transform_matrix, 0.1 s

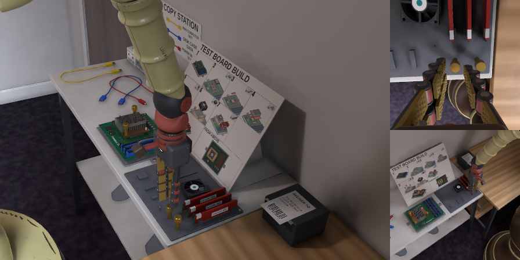R 512 143 73, 0 0 -100, -9 -100 0, 27. Camera 42 -562 830, 51 67 -55, 81 -58 4
matrix: 0.996 -0.091 -0.002 0.512 -0.091 -0.996 0.002 0.143 -0.002 -0.002 -1.000 0.073; gripper: 0.027

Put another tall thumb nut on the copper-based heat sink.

matrix: 0.996 -0.091 -0.002 0.511 -0.091 -0.996 0.003 0.143 -0.002 -0.002 -1.000 0.068
